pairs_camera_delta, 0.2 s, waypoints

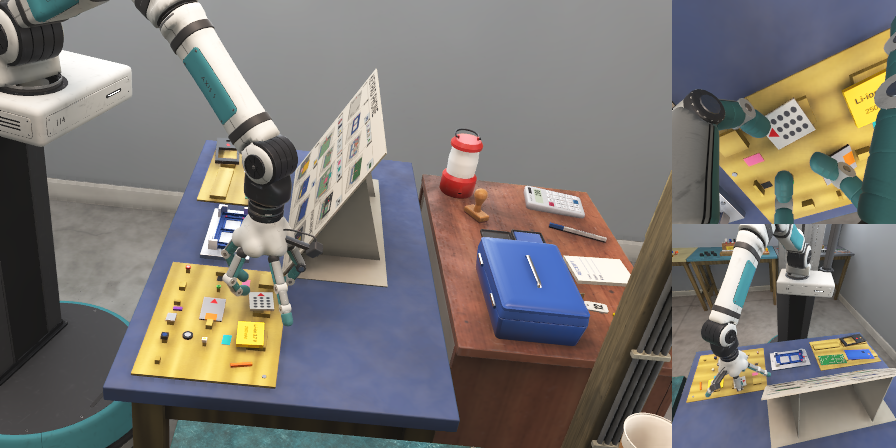R -136 111 1250, -12 85 51, -98 -2 -21, 49, tips 0 -32 134, 113 -37 129, 19 27 134, -19 26 134, -113 -37 129. Base. Camera 786, 12 -85 -51

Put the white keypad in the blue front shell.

position x=+2 y=+9 z=+2 rotation rx=-0.3 ry=+1.5 rz=+0.4 thumb thumb_x=+0 thumb_y=+0 thumb_z=+0 index index_x=+0 index_y=+0 index_z=+0 middle middle_x=+0 middle_y=+0 middle_z=+0 ring ring_x=+0 ring_y=+0 ring_z=+0 little little_x=+0 little_y=+0 little_z=-1 | base forward=+0 left=+0 turn_left=+0.0
